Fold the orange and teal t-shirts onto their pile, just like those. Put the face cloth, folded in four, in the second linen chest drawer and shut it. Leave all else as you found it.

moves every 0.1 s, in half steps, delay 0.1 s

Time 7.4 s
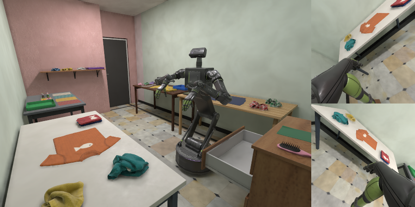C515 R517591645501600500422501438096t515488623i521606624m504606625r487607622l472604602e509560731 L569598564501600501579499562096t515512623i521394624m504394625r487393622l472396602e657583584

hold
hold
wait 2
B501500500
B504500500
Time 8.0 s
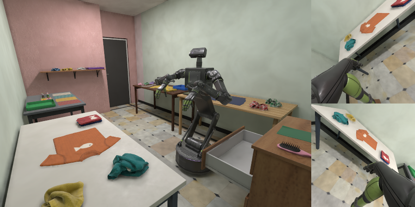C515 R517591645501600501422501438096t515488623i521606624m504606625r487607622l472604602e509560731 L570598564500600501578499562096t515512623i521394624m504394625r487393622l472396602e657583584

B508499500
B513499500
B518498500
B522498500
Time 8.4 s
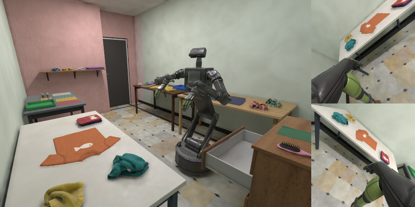C515 R515591644501600500422501438096t515488623i521606624m504606625r487607622l472604602e507560729 L567598563500600501578499562096t515512623i521394624m504394625r487393622l472396602e654583582

B526498500
B530498500
B534497500
B537497500
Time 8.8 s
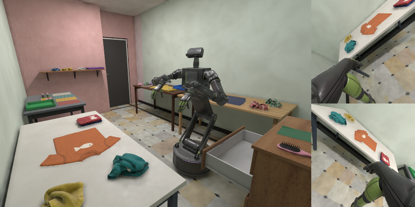C515 R505591637501600501422501438096t515488623i521606624m504606625r487607622l472604602e498560723 L558598556500600501578499562096t515512623i521394624m504394625r487393622l472396602e645583576

B541496500
B544496500
B547496500
B550496500
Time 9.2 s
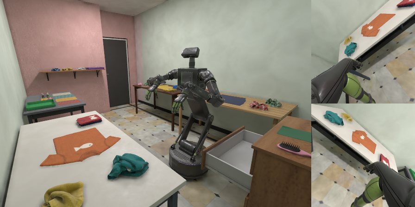C515 R491591628501600501422501438096t515488623i521606624m504606625r487607622l472604602e483560714 L543598547500600501578499562096t515512623i521394624m504394625r487393622l472396602e630583566

B553495500
B555495500
B556495500
B559495500
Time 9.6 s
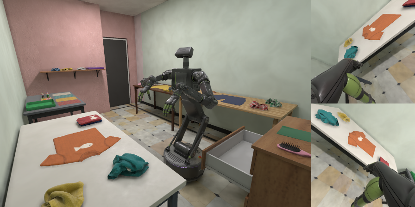C515 R472591615501600501422501438096t515488623i521606624m504606625r487607622l472604602e464560701 L524598534500600501578499562096t515512623i521394624m504394625r487393622l472396602e612583554

B560495500
B561495500
B561495500
B562495500
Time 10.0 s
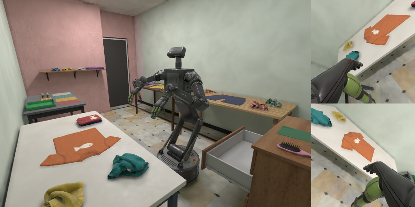C515 R450591601501600501422501438096t515488623i521606624m504606625r487607622l472604602e443560687 L503598520501600501578499562096t515512623i521394624m504394625r487393622l472396602e590583540

B560495500
B561495500
B561495500
B559495500
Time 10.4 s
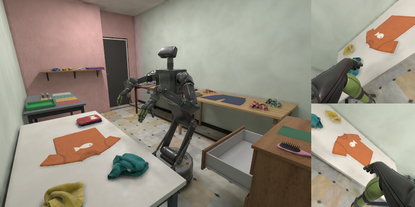C515 R428591586501600501422501438096t515488623i521606624m504606625r487607622l472604602e420560672 L481598505500600501578499562096t515512623i521394624m504394625r487393622l472396602e568583524

B558495500
B557495500
B554495500
B553495500
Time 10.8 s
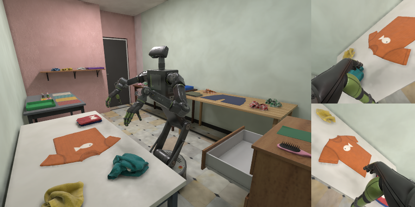C515 R407591572501600501422501438096t515488623i521606624m504606625r487607622l472604602e399560658 L459598491500600501578499562096t515512623i521394624m504394625r487393622l472396602e547583510

B550496500
B548496500
B543496500
B541496500
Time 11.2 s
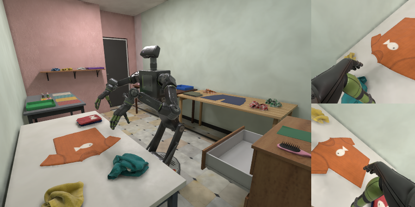C515 R388591560501600501422501438096t515488623i521606624m504606625r487607622l472604602e381560646 L441598479501600501578499562096t515512623i521394624m504394625r487393622l472396602e529583498

B537497500
B534497500
B530498500
B526498500
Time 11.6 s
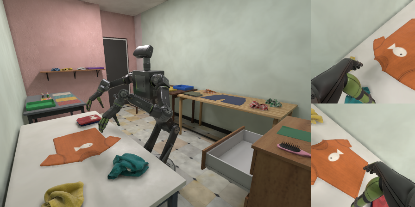C515 R375591551501600501422501438096t515488623i521606624m504606625r487607622l472604602e367560637 L427598470501600501578499562096t515512623i521394624m504394625r487393622l472396602e515583489

B522498500
B517498500
B513499500
B508500500
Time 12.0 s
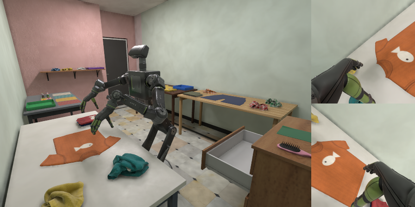C515 R366591545501600501422501438096t515488623i521606624m504606625r487607622l472604602e359560631 L419598464501600501578499562096t515512623i521394624m504394625r487393622l472396602e507583484

B504500500
hold
hold
hold
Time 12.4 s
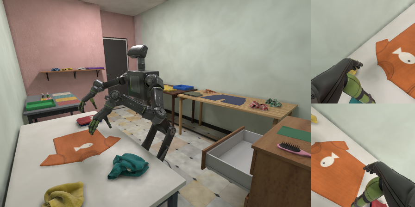C515 R365591544501600501422501438096t515488623i521606624m504606625r487607622l472604602e357560630 L417598463500600501578499562096t515512623i521394624m504394625r487393622l472396602e505583482

hold
hold
hold
hold
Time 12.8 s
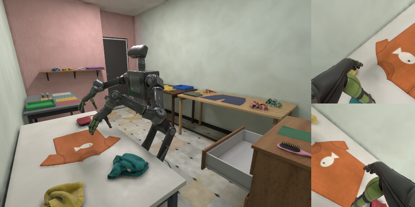C515 R365591544501600501422501438096t515488623i521606624m504606625r487607622l472604602e357560630 L417598463500600501578499562096t515512623i521394624m504394625r487393622l472396602e505583482

hold
hold
R506500501500498497500
R510504497498496494500
R518508494497492490500
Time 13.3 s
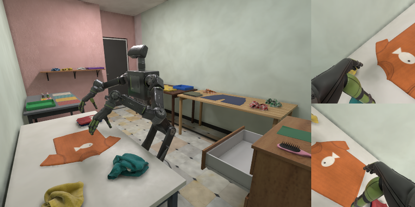C515 R365591544502600501422502437096t515488623i521606624m504606625r487607622l472604602e357561630 L417598463500600501578499562096t515512623i521394624m504394625r487393622l472396602e505583482

R525512494497490485500e501502504
R531514492497488482500e499500506
R537514490495486479500e501502504
R546512489493484473500e502506506
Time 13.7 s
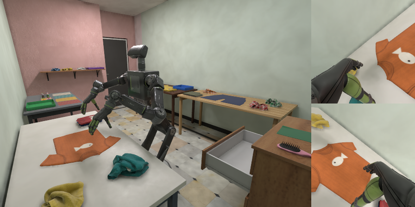C515 R372594542514599499428509431096t515488623i521606624m504606625r487607622l472604602e357561631 L417598463500600501578499562096t515512623i521394624m504394625r487393622l472396602e505583482

R552510487491484467500e503510508
R558506485488484464500e503510510
R563502484484484462500e504512512
R565496484482484459500e504510512
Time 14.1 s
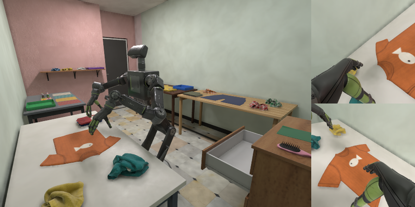C515 R384596538538592495441520422096t515488623i521606624m504606625r487607622l472604602e358563632 L417598463500600501578499562096t515512623i521394624m504394625r487393622l472396602e505583482

R566484482480488453500e504510512
R563472478477492448500e504510512
R556462479473496446500e505512514
R545450477471500444500e505512516
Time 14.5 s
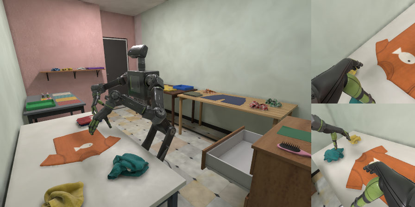C515 R398593534565575488455525415096t515488623i521606624m504606625r487607622l472604602e359565635 L417598463500600501578499562096t515512623i521394624m504394625r487393622l472396602e505583483

R531438475469506441500e506514515
R513430471468514439500e506514515
R490428470468524436500e507514517
R465430469470532435500e507514517
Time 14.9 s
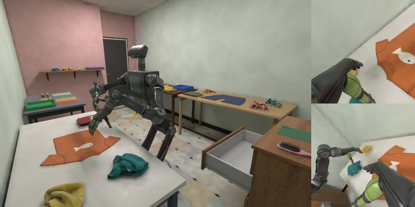C515 R405577526590531469461524411096t515488623i521606624m504606625r487607622l472604602e360567638 L417598463500600501578499562096t515512623i521394624m504394625r487393622l472396602e505583482

R439434470473540436500e507514517
R414446474477546435500e508514514
R407456478487544428500e507512510
R421468481500534416500
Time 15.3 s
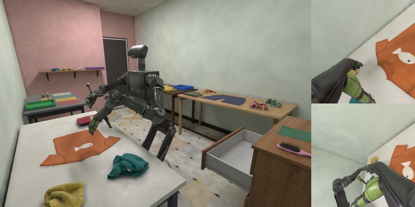C515 R390562518578480441448531420096t515488623i521606624m504606625r487607622l472604602e361570642 L417598463500600501578499562096t515512623i521394624m504394625r487393622l472396602e505583482

R443472482509520404500
R454480481512510395500
R453490480513508392500
R453504480514508393500
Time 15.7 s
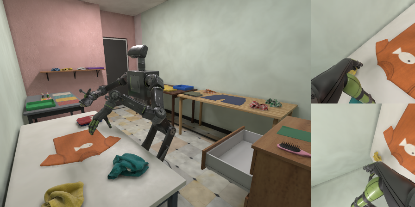C515 R375556513538441429474567431096t515488623i521606624m504606625r487607622l472604602e361571641 L417598463500600501578499562096t515512623i521394624m504394625r487393622l472396602e505583483

R457516482515508395500
R463528483517508394500e499500481
R469536485518510395500e500502483
R476546488519510397500e500500483
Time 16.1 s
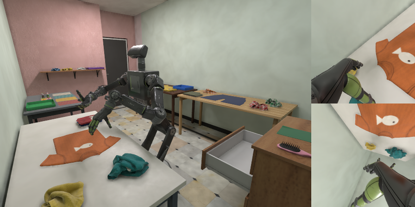C515 R364561508484442420529575440096t515488623i521606624m504606625r487607622l472604602e361570637 L417598463500600501578499562096t515512623i521394624m504394625r487393622l472396602e505583483

R487552489520510399500e498498484
R497556492521510403500e498498484
R497558500522512405500e499498488
R482564516526522407500e500502497
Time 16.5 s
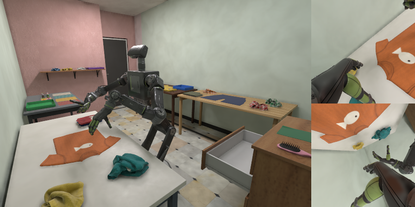C515 R360575506447482417571545446096t515488623i521606624m504606625r487607622l472604602e361571634 L417598463500600501578499562096t515512623i521394624m504394625r487393622l472396602e505583482

R461572541533534414500e505510511
R451576565538540420500e510518520
R459572580540538426500e512520526
R479566583539532432500e511518525
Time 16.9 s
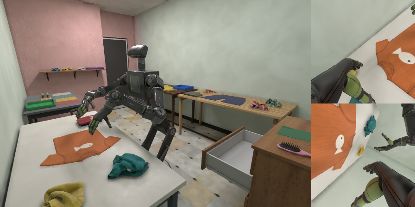C515 R351593516435541436574513433096t515488623i521606624m504606625r487607622l472604602e362573636 L417598463500600501578499562096t515512623i521394624m504394625r487393622l472396602e505583482

R497554581537528436500e509514523
R509546580534524438500e509514523
R519534577530518443500e511512522
R525524576530514446500e510510520
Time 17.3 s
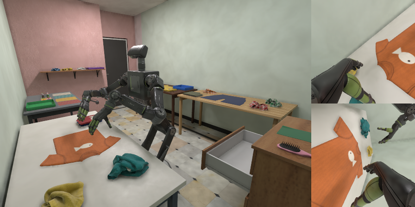C515 R352606535455582464562499422096t515488623i521606624m504606625r487607622l472604602e364576642 L417598463500600501578499562096t515512623i521394624m504394625r487393622l472396602e505583482

R528514572527510453500e507508517
R527508567524508458500e507510517
R523502562521508465500e509508516
R514498559520508473500e509506516
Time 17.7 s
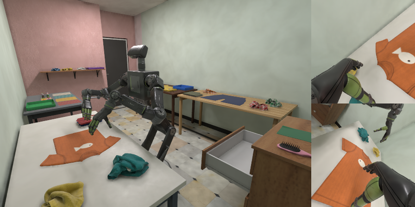C515 R358610550484597483555494417096t515488623i521606624m504606625r487607622l472604602e367578647 L417598463500600501578499562096t515512623i521394624m504394625r487393622l472396602e505583482

R504496556517508480500e507506517
R498498548515508487500e506506515
R497498540511506492500e507504512
R496496532508506494500e505502511
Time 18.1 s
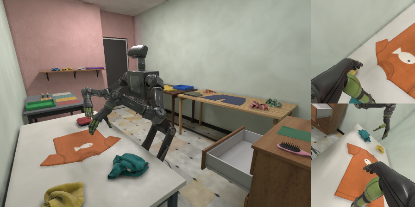C515 R359610562498600496550498413096t515488623i521606624m504606625r487607622l472604602e368580652 L417598463500600501578499562096t515512623i521394624m504394625r487393622l472396602e505583482

R498498524508504497500e503502508
R499498516504502499500
hold
hold
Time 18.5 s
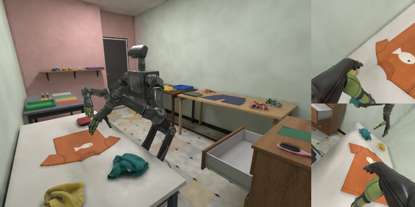C515 R359610566500600500547500412096t515488623i521606624m504606625r487607622l472604602e369580654 L417598463500600501578499562096t515512623i521394624m504394625r487393622l472396602e505583482

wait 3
R503496500
hold
hold
Rt500501500i500499500m500499500r500499500l500499500 L502500503500502500500t500499500i500501500m500501500r500501500l500501500
R504502502t500512501i500488501m500488500r500488500l500491505 L503504518500508500500t500489501i500512501m500512500r500512500l500509505
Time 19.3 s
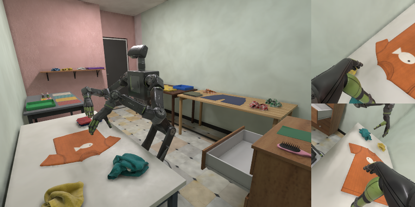C515 R359609566500600500547500412096t515488623i521606624m504606625r487607622l472604602e369580654 L417598463500600501578499562096t515512623i521394624m504394625r487393622l472396602e505583482

R504508502t500512501i500486501l500492504 L503510535500516500500t500488501i500514501r500512500l500508504
R502510503500498500500t500514501i500487500m500488500r500489500 L504516546500520500500t500486501i500513500m500512500r500512500
R501512502t500513500i500488500m500488500r500488500l501489503 L505518551500524500500t500487500i500512500m500512500r500512500l501511503
R503512500500498500500t500512500i500488500m500488500r500488500l500487502 L505520551500526500500t500488500i500512500m500512500r500512500l500513502
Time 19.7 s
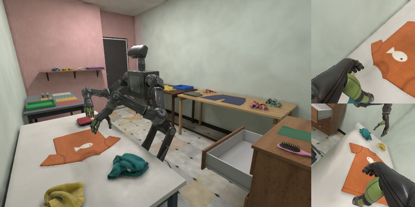C515 R359611566500600500548500412077t515501624i521591625m504594625r488594622l472594607e370580654 L418600469501600501584499554077t515499624i521409625m504406625r487406622l472406607e507584484

R503514500500496500500t500512500i500488500m500488500r500488500l500488501 L505520551500526500500t500488500i500512500m500512500r500512500l500512501
R503514500t500511500i500489500m500488500r500488500l500493499 L505520554500528500500t500489500i500511500m500512500r500512500l500507499
R503514500500498500500t500509500i500495500m500493500r500494500 L506522555500530500500t500491500i500505500m500507500r500505500l500506499
R504516502500498500500t500502500i500496500m500495500r500495500l500497500 L506522555500532500500t500498500i500504500m500505500r500505500l500503500
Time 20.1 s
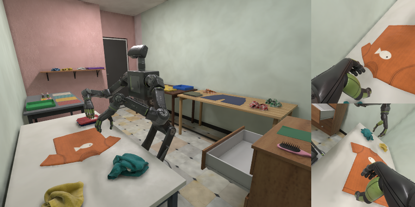C515 R360614566500600500550500413046t515516625i521576625m504578625r488579622l473579610e370581654 L418605480501600501593499536046t515484625i521424625m504422625r488421622l473421610e511586485

R504516502500496500500t500502500m500497500r500497500l500496500 L506524555500532500500t500497500m500503500r500503500l500503500
R503516500500496500500t500506499i500495499m500497499 L504526556500534500500t500494499i500505499m500503499r500503500
R503518500t500502500i500499500m500499500 L505526554500534500500t500498500i500501500m500501500
R504518499500498500500i500501500 L505526551500536500500i500499500
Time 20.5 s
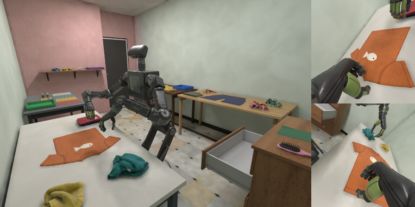C515 R360618566500600500552500415036t515521624i521571625m504573625r488574622l473575609e371583654 L419610492501600500599499512035t515478624i521429625m504427625r488426622l473425609e514587487

R504518499500496500500 L505528551501536502500
R504518499500496500500 L504528546501536502500
R504518502500496500500 L505526544500536500500
R504518502500496500500 L505528541500538500500
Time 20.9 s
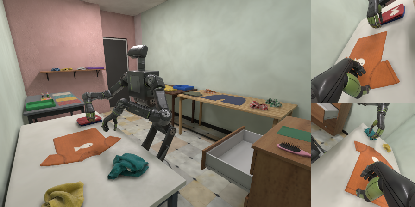C515 R361622566500600500554500416036t515522624i521572625m504573625r488573622l473575609e372584653 L420616503500600500599500486036t515478624i521428625m504427625r488427622l473425609e515589488

R503520500500496500500 L503528538500538500500
R503520500 L505526534500536500500
R503518500500496500500 L502526530500536500500
R506516501 L503526525500536500500
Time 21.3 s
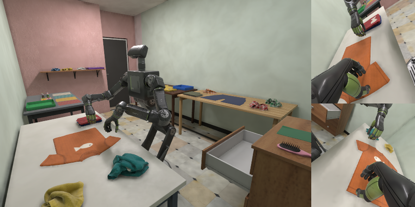C515 R361627566500600500556500417036t515522625i521572625m504573625r488573622l473575609e373586652 L421623511500600500591500459036t515478625i521428625m504427625r488427622l473425609e514589489

R506516501500496500500 L504524522500534500500
R503518500 L503524518500528500500
R503516500500498500500 L503524515500524500500
R503516500500496500500 L502522513500520500500
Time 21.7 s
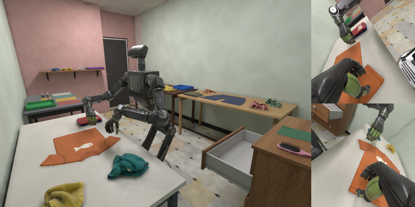C515 R361631566501600500558500419036t515522625i521572625m504573625r488573622l473575609e374587652 L421629516500600500578500438036t515478625i521428625m504427625r488427622l473425609e512590489

R503516500 L504520512500514500500
R503514500498498501500 L503520510500512500500
R506512501498498501500 L503520508500512500500
R504512499500498500500 L502518506500512500500
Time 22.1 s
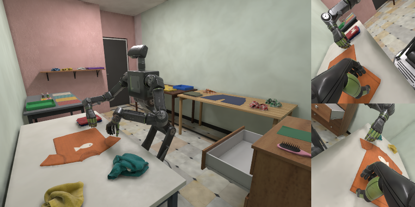C515 R362635566501600500560500420036t515522625i521572625m504573625r488573622l473575609e375588651 L422633518500600500571500429036t515478625i521428625m504427625r488427622l473425609e510591490

R503512500500498500500 L502516506500512500500
R503510500501498502500 L501514504500510500500
R503508500501498502500 L501512502500508500500
R503504500500498500500
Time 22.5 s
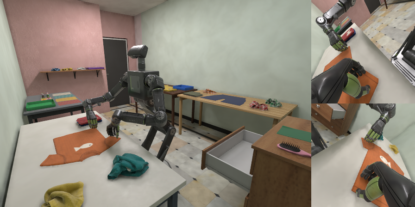C515 R362638566500600500561500421036t515522625i521572625m504573625r488573622l473575609e375589651 L422638519500600500564500423036t515478625i521428625m504427625r488427622l473425609e508592491

hold
R501498502 L501500502
hold
hold
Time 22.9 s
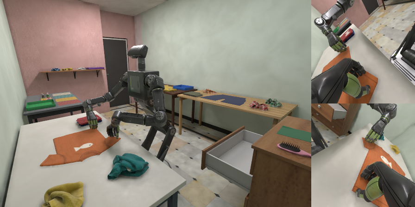C515 R362639566500600500562500421036t515522625i521572625m504573625r488573622l473575609e375589650 L422639519500600500562500422036t515478625i521428625m504427625r488427622l473425609e508593491

L503498500
L504496502
L506496501
hold
hold
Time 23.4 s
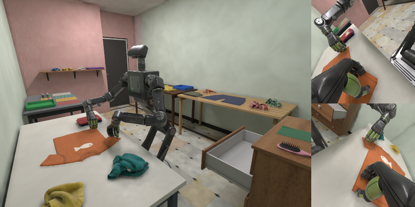C515 R362639566500600500562500421036t515522625i521572625m504573625r488573622l473575609e375589650 L422639519500600500562500422036t515478625i521428625m504427625r488427622l473425609e508592491

hold
R503502500 L500502500
R505508496 L499510498
R508514494 L496514498
R508516494 L496516498500502503500
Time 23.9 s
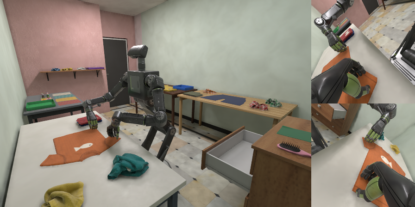C515 R363640565500600500562500421036t515522625i521572625m504573625r488573622l473575609e376589650 L422640519500600500562500422036t515478625i521428625m504427625r488427622l473425609e508593491

R506514495498500501500 L498514497
R503510498 L500510500500500500500
R503508500 L501506502
hold
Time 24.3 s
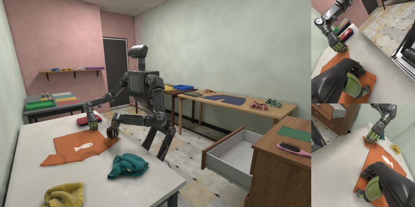C515 R364642564500600500562500421036t515521625i521572625m504572625r488573622l473575609e376591649 L421643519499600500562501421036t515479625i521428625m504428625r488427622l473425609e508593492

R501506502
hold
R501504502 Li500499501
L503504500
Rt499501500
hold
Li500498500
hold
Rt499502500
hold
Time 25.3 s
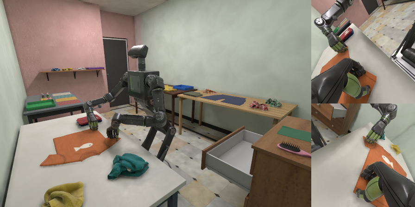C515 R364642564500600500562500421035t515522625i521572625m504572625r488573622l473575609e376591649 L421643519499600500562501421036t515479625i521428625m504428625r488427622l473425609e508594492

Li500498501
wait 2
L502504499t500499499i500497500
Rm499501501
Rt500501499
Rt500506499i500496500m500496500r500495500l500496500 Lt500496500i500503500m500504500r500505500l500504500
R503504500t500505500m500495500 L501504502t500497501i500504500m500505500
R503504500i500496500m500495500r500495500l500496500 L500504503t500497501i500504500m500505500r500505500l500504500
R504504499t500503500i500496500m500495500r500495500l500495500 L501504504t500497500i500504500m500505500r500505500l500505500
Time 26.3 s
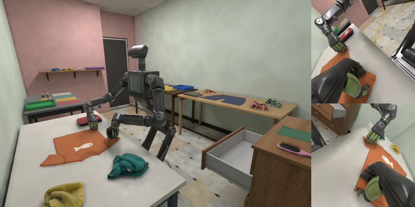C515 R364642564500600499562500421029t515525624i521569625m504569625r488569622l473572609e376591649 L421643519499600501562501421030t515476624i521430625m504431625r488431622l473428609e508594492

R504506499t500504500i500496500m500495500r500495500 Lt500495500i500504500m500505500r500505500l500505500
R504504499i500496500m500495500r500494500l500495500 L501504502t500495500i500504500m500505500r500505500l500505500
R504504499t501504500i500496500m500495500r500494500l500495500 L500504503t500496500i500504500m500505500r500505500l500505500
R504504499t501504500i500496500m500495500r500494500l500495500 Lt500495500i500504500m500505500r500505500l500505500
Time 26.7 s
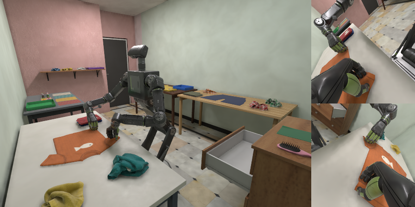C515 R364642563500600499562500421021t514528624i521564625m504564625r488563622l473567609e376591648 L420643519499600500562501421021t515472624i521435625m504436625r488437622l473434609e507594492

R504504499t501504500i500496500m500495500r500494500l500495500 L501504504t500495500i500504500m500505500r500505500l500505500
R504506499t500504500i500496500m500495500r500494500l500495500 Lt500495500i500504500m500505500r500505500l500505500
R504504499t500505500i500496500m500495500r500494500l500495500 L500506503t500495500i500504501m500505500r500506500l500505500
R504504499t500505500i500496500m500495500r500494500l500495500 L500504503t500495500i500503501m500505500r500506500l500506500
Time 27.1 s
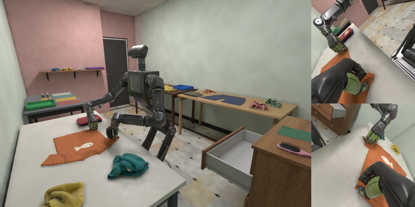C515 R365642563500600499562500421012t515531624i521559625m504558625r488556622l472560609e376591648 L420643520499600500562500421011t515467625i521441625m504442625r488443622l472440609e506594492

R504506499t500505500i500496500m500494500r500494500l500494500 Lt500494500i500504500m500505500r500506500l500506500
R504506499t500506500i500496500m500494500r500495499l500494500 L503506500t500494500i500506500m500506500r500506500l500506500
R503504500t500506500i500496500m500494500l500494500 L503506500t500494500m500506500r500505499l500505500
Rt501507499i500495500m501494499 Li500506499m500507499
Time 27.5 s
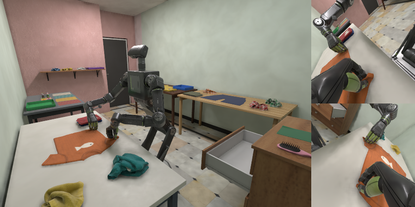C515 R365642562500600499562500421003t514535625i521554625m503552626r487548622l472553610e377591648 L419642520499600500562501421002t514463625i521445626m504447626r487450622l472448610e506594492

Rt501502499i500495499 L504506499t501493498i500503499m500503498
Ri500494499m501498499 Lt502478492i499511496m501507496
Rt502518494i499492497m500495497 Lt504464484i498519492m501511494
Rt504533486i498485493m501491495 L504504499t506456476i498524488m501514493
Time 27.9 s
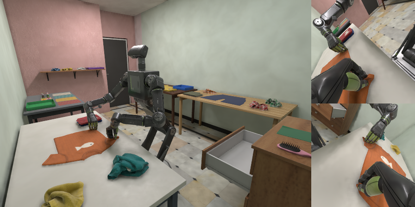C515 R365642562500600499562500421000t515535625i521551626m504549626r487547621l472549610e377591647 L419642521499600500561501421001t514463626i521447626m504448626r487452622l472451610e506594492

R502504503t506543477i498480489m501488493
Rt506541478
hold
hold
